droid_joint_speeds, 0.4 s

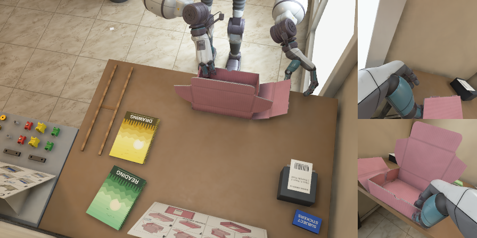R joints 55 29 -71 106 16 -62 70, 633 90 856, 6 25 -97, 98 18 11, 0, tips 23 48 153, 32 66 155, 7 64 153. L joints 4 18 3 109 -29 -55 128, 639 454 849, 87 -4 -50, -1 -100 6, 61, tips 21 -17 153, 30 -98 155, 6 -98 154. Torso joints 543. Base. Camera 1433 286 2087, -39 -20 -90, -28 96 -8

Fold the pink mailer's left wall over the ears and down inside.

[0.00, 0.00, 0.00, 0.00, 0.00, 0.00, 0.00, 1.00, 0.000, 0.000, 0.000, 0.000, 0.000, 0.000, 0.000, 0.000, 0.000, 0.08, 0.46, -0.04, 0.13, 1.13, -0.17, -0.43, 0.49, -0.001, -0.004, -0.001, 0.000, 0.000, 0.000, 0.000, 0.000, 0.000, 0.001, 0.000, 0.000, 0.000]
